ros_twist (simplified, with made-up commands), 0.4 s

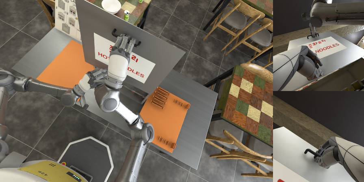R 652 16 669, 99 12 -4, 4 2 100, 0, tips 19 50 132, 25 57 135, 7 49 132, -11 53 131. L 607 80 389, 89 -42 -21, -19 9 -98, 12, tips 16 -37 134, 25 -65 136, 7 -64 136, -11 -43 72. Base. Camera 332 -109 1077, 37 1 -93, 44 -88 17

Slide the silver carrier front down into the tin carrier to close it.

right_twist: {linear: {x: -0.001, y: 0.001, z: 0.000}, angular: {x: 0.00, y: 0.00, z: 0.00}}
right_gripper: {position: 0.000}
right_thumb: {thumb_x: 0.000, thumb_y: 0.000, thumb_z: 0.000}
right_index: {index_x: 0.000, index_y: 0.000, index_z: 0.000}
right_middle: {middle_x: 0.000, middle_y: 0.000, middle_z: 0.000}
right_ring: {ring_x: 0.000, ring_y: 0.000, ring_z: 0.000}
left_twist: {linear: {x: 0.075, y: -0.001, z: -0.001}, angular: {x: 0.00, y: 0.00, z: 0.00}}
left_gripper: {position: 0.012}
left_thumb: {thumb_x: 0.000, thumb_y: 0.000, thumb_z: 0.000}
left_index: {index_x: 0.000, index_y: 0.000, index_z: 0.000}
left_middle: {middle_x: 0.000, middle_y: 0.000, middle_z: 0.000}
left_ring: {ring_x: 0.000, ring_y: 0.000, ring_z: 0.000}
cmd_vel: {linear: {x: 0.000, y: 0.000}, angular: {z: 0.000}}
